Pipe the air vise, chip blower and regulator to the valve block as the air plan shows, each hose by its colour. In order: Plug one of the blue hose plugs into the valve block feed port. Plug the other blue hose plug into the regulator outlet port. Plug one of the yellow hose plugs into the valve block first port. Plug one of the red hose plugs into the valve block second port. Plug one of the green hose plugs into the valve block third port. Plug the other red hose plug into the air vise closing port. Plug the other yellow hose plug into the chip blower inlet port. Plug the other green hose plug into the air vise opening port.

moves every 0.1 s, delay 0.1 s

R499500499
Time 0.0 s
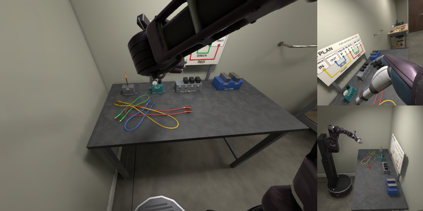C543 R508541346475551582596501528081t513490603i518589604m503590605r489590602l476588586e545489273 E493543

hold
Ri501500500r500491501l500498501
Rm501500500r500464495l502480506
Ri502500500m502500500r502446473l505455497
Rr502456456l506448474
Rl504466460
hold
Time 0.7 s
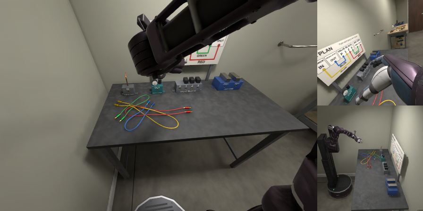C543 R508541346475551582596501528081t513490603i520589604m505590605r491534570l481536575e545489273 E493543

Rl500500487
Rr500500498l501500498
Rr500500498l500500498 B501500503
Rl500500498 B503498511
Rr500500498 B506497522
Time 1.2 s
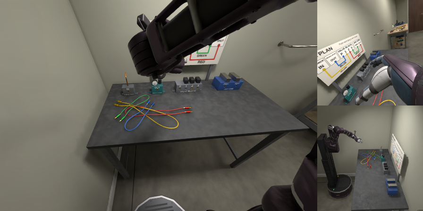C543 R508541346475551582596501528081t513489603i520589604m505590605r491533558l482533552e545489274 E493543

R499500501r500500498l500500499 B509495534
B512494545
B515492555
B518492563
B520491570
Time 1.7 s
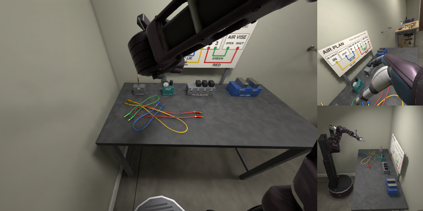C543 R508541346475551582596501528081t513489603i520589604m505590605r491533556l482533550e544489275 E493543

B521490575
B522489580
B523490582
B523490583
B523490581
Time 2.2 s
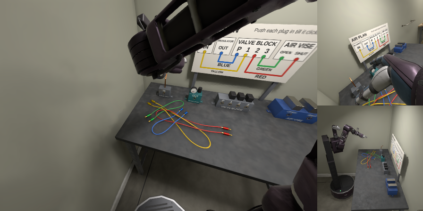C543 R508541346475551582596501528081t513489603i520589604m505590605r491533556l482533550e544489275 E493543

B522489579
B521490576
B519491568
B517492562
B514493553
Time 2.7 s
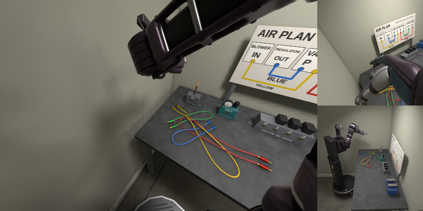C543 R508541346475551582596501528081t513489603i520589604m505590605r491533556l482533550e544489274 E493543

B512494543
B509495533
B506497520
B503499509
hold
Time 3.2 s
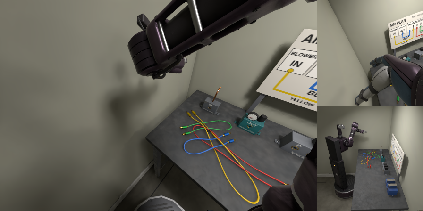C543 R508541346476551582596501528081t513489603i520589604m505590605r491533556l482533550e545489272 E493543

hold
hold
hold
hold
hold
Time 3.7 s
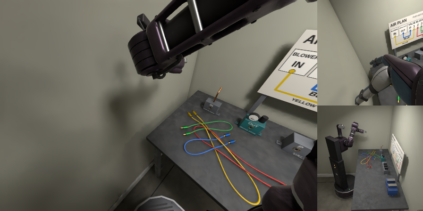C543 R508541346475551582596501528081t513489603i520589604m505590605r491533556l482533550e545489273 E493543

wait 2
R498502499499500501500
R496506499498499502500
R494511499496498503500e506505510
R493515499494498505500e509509514
R491520499492497507500e511511518
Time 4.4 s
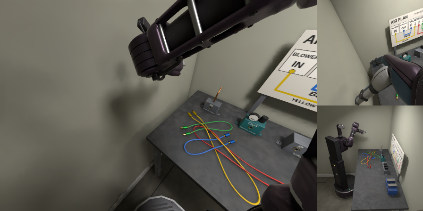C543 R507545346472554579595507529081t513489603i520589604m505590605r491533556l482533550e547491276 E493543

R489524498491497509500e513514520
R489527497489496510500e516518523
R488529495487496511500e518522525
R488530494486497513500e521526527
R488531493485498515500e523531528
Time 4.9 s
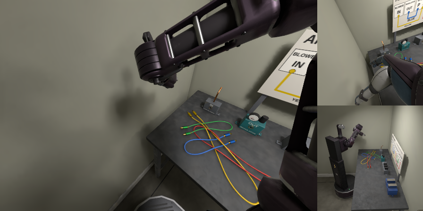C543 R501559344456562565590531531081t513489603i520589604m505590605r491533556l482533550e555500288 E493543

R490532492484498517500e526536528
R492531491483499518500e528540526
R495530491483501519500e530544523
R497529492482503520500e531549519
R502528492482504521500e534554514
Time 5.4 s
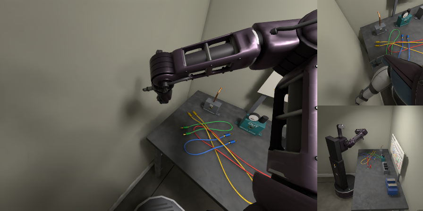C543 R497575340437561547574565516081t513489603i520589604m505590605r491533556l482533550e569521300 E493543

R507526494482506521500e535554507
R514525495483509521500e537556500
R520525496483512520500e537556493
R527526497484513518500e537554485
R534527498484515517500e537552477
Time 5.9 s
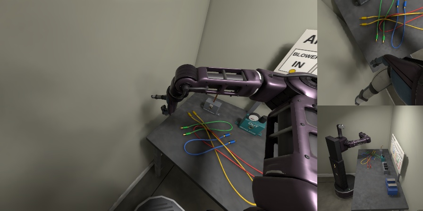C543 R505588337424549543546587482081t513489603i520589604m505590605r491533556l482533550e587549299 E493543

R541527497485517515500
R547527496487519512500
R552526493488520509500e534530457
R556525490489521506500e530532454
R560523488490521503500e528518451
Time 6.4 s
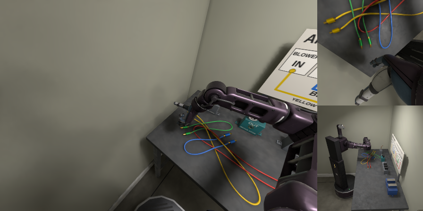C543 R530601336431545556517586451081t513489603i520589604m505590605r491533556l482533550e605566280 E493543

R562520485491521500500e525499451
R562516482492519497500e521491452
R559510480493517495500e516481457
R556505479493516492500
R551500480494514490500
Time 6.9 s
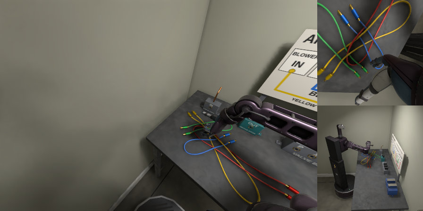C543 R562608327455557569502578437081t513489603i520589604m505590605r491533556l482533550e615560257 E493543

R545495481494511488500
R539491484495508487500e501471481
R532488487495506486500e495447491
R524487490495503485500e490442500
R516485494495500485500e486446507
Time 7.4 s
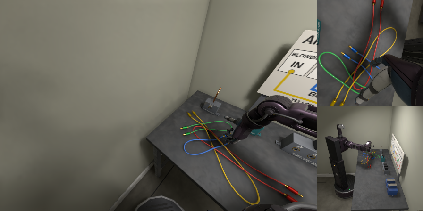C543 R582605319478570568509571430081t513489603i520589604m505590605r491533556l482533550e614542249 E493543

R509484498495498486500e485456511
R504488500496497488500e484464514
R499490501495496489500e483468517
R494492503495495490500e482473520
R490495504496495491500e482478521
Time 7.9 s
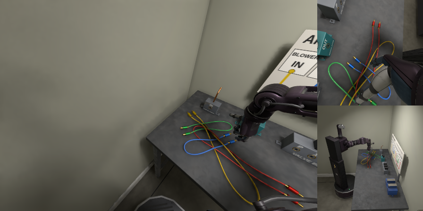C543 R584599319490579561528561426081t513489603i520589604m505590605r491533556l482533550e606522257 E493543

R488497505496494492500e482482521
R487499504496494494500e484486520
R486500504496494495500e486490518
R487501503497494496500e487492516
R488502502497495497500
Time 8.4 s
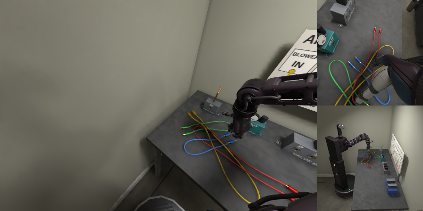C543 R578599321494583555542552426081t513489603i520589604m505590605r491533556l482533550e597515267 E493543

R490501501498496498500
R492501501498497498500
R495501500
hold
hold
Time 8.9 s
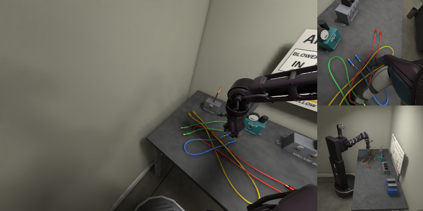C543 R575600321494585552547549426081t513489603i520589604m505590605r491533556l482533550e594514271 E493543

hold
hold
hold
R498499499
hold
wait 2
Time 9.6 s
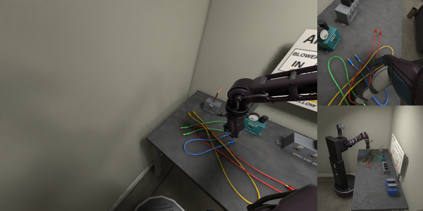C543 R575600321493585552547549426081t513489603i520589604m505590605r491533556l482533550e594514271 E493543

R503506499497500498500t500508501i500490501m500492500
R508513498493501496500t500512501i500485501m500488500
R513522497488501495500t500512501m500488500
R516527496485502494500t500512500i500489500m500488500
R518530496482502493500t500512500i500488500m500488500
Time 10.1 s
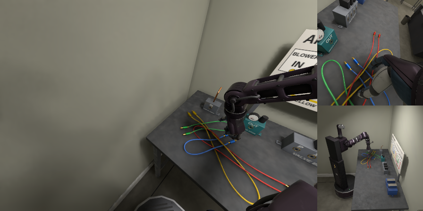C543 R580608320500592539548534419060t513503605i520573605m505576605r491533556l482533550e592517279 E493543

R518530496482502493500t500513500i500488500m500488500
R518530496483502493500t500512500i500493500m500488500
R517528495484502494500t500504500i500495500m500495500
R513522496487502495500t500503500m500495500
R509515497491502497500t500503499i500497499m500497499
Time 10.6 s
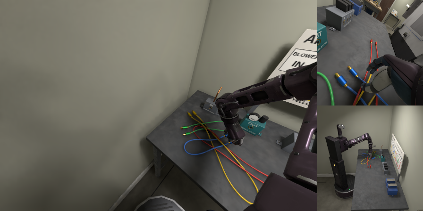C543 R589623317511599510547504412033t513516605i520561605m505562605r491533556l482533550e586528293 E493543

R505507498496501498500t501519495i499490498m500490497r500500498l501500498
Rt500507499i500496499m500496499r500500499l501500500
R499500499t501517495i499492498m500492497r500500498l500501498
Rt499491502i501506501m500505502r500500501l500500501
hold
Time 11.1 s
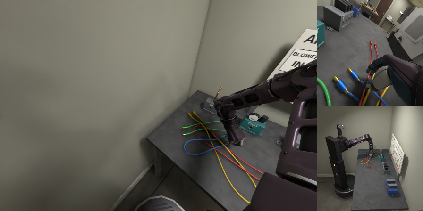C543 R591625317512599506546500411010t513531601i519553604m505554603r491533554l482533549e585531295 E493543

hold
R505508500
R511517501
R512520502
R509517502
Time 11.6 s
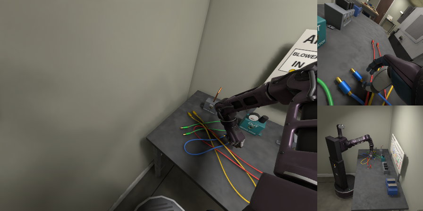C543 R594630317512599506546500411029t512519604i520560605m505560605r491533556l482533550e586535296 E493543

R504514501
R500511499
R499506499
hold
hold
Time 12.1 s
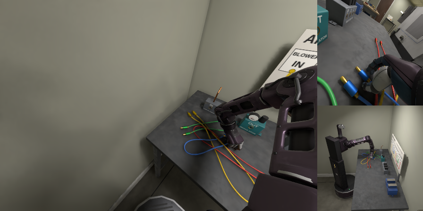C543 R595635317512599506546500411029t512519604i520560605m505560605r491533556l482533550e586538298 E493543

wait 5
Rm500501500
Rt501504500i500496500m500495500
R499499500
Rt500504500i500496500
Rt500503500i500496500m500495500
Rt500503500i500496500m500495500
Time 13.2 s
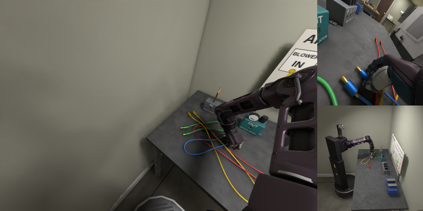C543 R595635318512599506546500411019t513523604i520555605m505554605r491533556l482533550e586538298 E493543

Rt500503500i500496500m500495500
Rt500503500i500495500m500495500
Rt500499500i500497500m500495500
Ri499500500m500495500
Rm500495500
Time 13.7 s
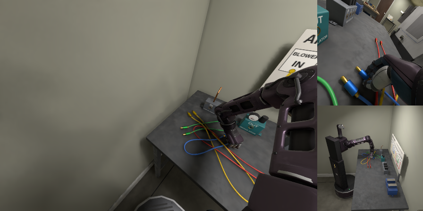C543 R595635318512599507546500411014t512523604i520552606m505547605r491533556l482533550e586538298 E493543

Rt500501500i500499500
R499500499t500506499i500496499m500498499r500501499
Rt501510498i500494499m500498498r500500497l500500498
Rt501509498l501500498
Rt501508498i499495499m500498499
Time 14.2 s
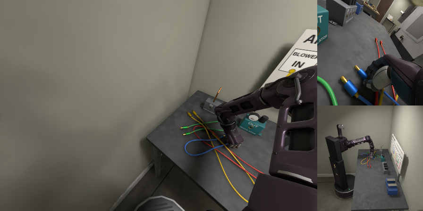C543 R595635317512599507546500411008t513526604i520550605m505544604r492533554l482533549e586538298 E493543

Rt501509498i499494498m500497499r500500498l501501498
Rt501511497i499493498m500496498r500500498
Rt501512497m499495498r500500498l500500498
Rt501512496i498492497r500500498l500500498
hold
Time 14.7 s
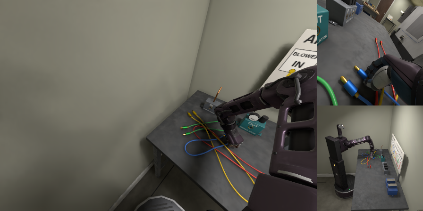C543 R595635317512599507546500411007t512527604i520549606m505543605r492533551l482533546e586538298 E493543

Rt501507498i499497499m500500499r500501500l500501500
Rt501499500i500505500m501510501r500500502l500500501
Rt501492501i500510500m501516501r500501504l500499504
Rt501491501i500510500m500515501
Rt500492500m500510500r500501503l500500503
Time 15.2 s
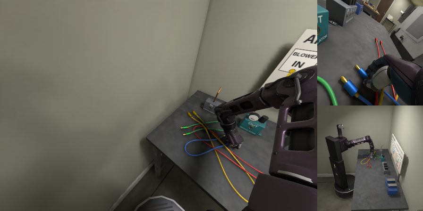C543 R595635317512599507546500411022t513522605i520557605m505556605r492534554l482533548e586538298 E493543

Ri500503500m500507500r500500502
Rt500499500
R499498499m500502500
R499491499
R498484498500499500500m500499500
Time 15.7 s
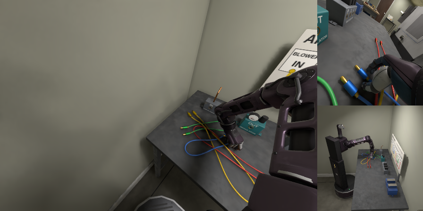C543 R595634317512599507546500411030t513518605i520560605m505562605r492534555l482533550e586537297 E493543

R492479495m500498500
R486478492
R485482492
R488487494
R493493496
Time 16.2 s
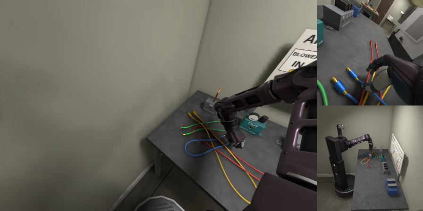C543 R590625315512599507547500412029t513518605i520560605m505560605r492534555l482533550e586530294 E493543

hold
hold
hold
hold
R505506502500501500500
R512512505500502500500
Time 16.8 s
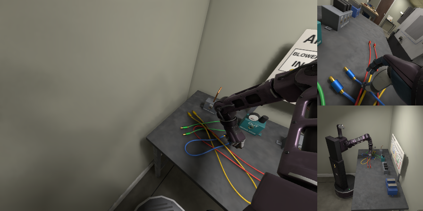C543 R590625315512599507547500412029t513518605i520560605m505560605r492534555l482533550e586530294 E493543

R516516507500502500500
R515516507500502500500
R510514505
R504512503
R501510501
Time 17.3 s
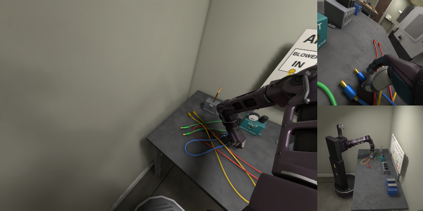C543 R596633318512599506544500410029t513518605i520560605m505560605r492534555l482533550e586537297 E493543

R499509500
R499505499
hold
R500500499501501500500
Rt500506500i500495500m500496501
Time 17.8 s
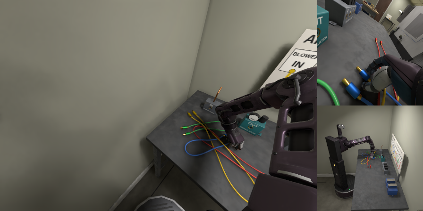C543 R597635318512599506544500410029t513518605i520560605m505560605r492534555l482533550e586539298 E493543

hold
Ri500495500m500496501
Rt500505500i500495500m500495500
Rt500505500i500495500m500495500
Rt500505500i500495500m500495500
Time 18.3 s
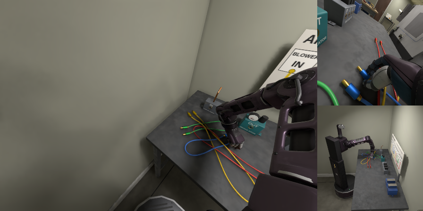C543 R597635318512599506543500410016t513525605i520554606m505554605r492534555l482533550e586539298 E493543

Rt500500499i500499500m500495500
Rm500495500
Rm500495500
Rt500505499i500496499m500500499
Rt501513497i499493498m500498498r500500498l501500499
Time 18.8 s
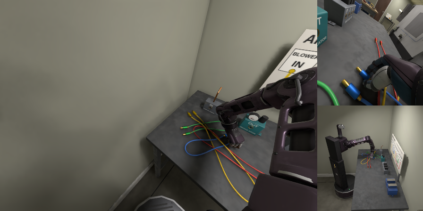C543 R597635318512599506543500410014t513524604i520552606m505549605r492534555l482533550e586539298 E493543

Rt502519494i499491497m499495497l501500498
Rt502519494i498490497m499493497r500500497
Rl500500498
Rr500500498l500500498
Rr500500498
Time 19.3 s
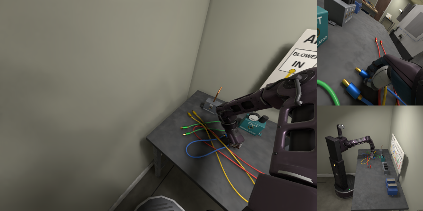C543 R597635318512599506543500410009t513528604i520552606m505549604r492534552l482533547e586539298 E493543

Rt502517494m500493497r500500498l500500498
hold
R499494499r500500498l500501498
R499484498
R505475493500499500500
R514470484500497500500i498489496r500501498l500501499e510475480
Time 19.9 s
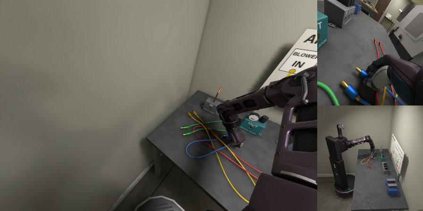C543 R597630317512599507544501410009t513528604i520552606m505548604r492534549l482534544e588535295 E493543

R524473474500495500500e512472474
R531479466501493500500e518475467
R534488462501491501500e522482462
R536493460502489501500r499501499l500500499
R536497461502488501500
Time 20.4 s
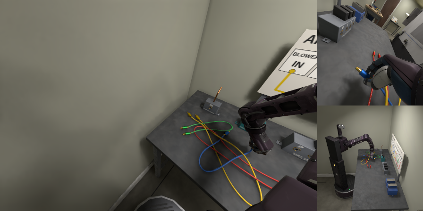C543 R613621301509599511555504417009t513528604i519552606m505548604r492535548l482535543e597523277 E493543

R536498461502488501500
R536499461502488501500
R537499462502488501500
R537501468501490501500
R537506478501491501500e506502488
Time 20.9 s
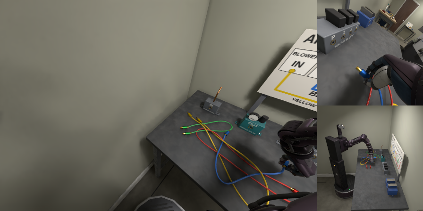C543 R632621283504599516571509430009t513528604i519552606m505548604r491536547l482535543e602518261 E493543

R532510494501494501500
R526512509
R520509517
R515504518
R510500513
